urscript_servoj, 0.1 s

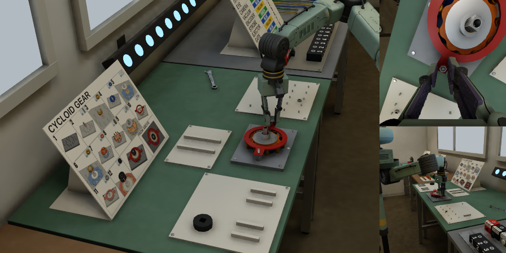R joints 78 106 -86 128 105 -84 127, 589 -78 55, 0 0 -100, 98 22 0, 19. Torso joints 569. Base. Camera 679 1383 912, 10 -85 -52, -99 -8 -6
servoj([1.3605, 1.8491, -1.4965, 2.2394, 1.8327, -1.4595, 2.2236])
rq_move(214)
set_torso([0.569])
set_base([0.000, 0.000, 0.0000])

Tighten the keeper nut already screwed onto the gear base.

servoj([1.3565, 1.7948, -1.4730, 2.2407, 1.8033, -1.5086, 1.7610])
rq_move(215)
